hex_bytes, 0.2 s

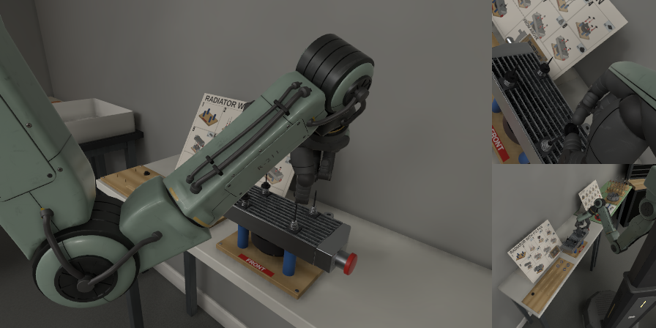R 112 270 494, 0 100 -1, 23 1 97, 6, tips 22 38 129, 24 71 131, 8 53 78, -13 50 69. Base. Camera 445, 1 39 92, 100 -4 0

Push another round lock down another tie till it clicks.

8197DB839800800800FFF800800800800800800800800800800800800800800800
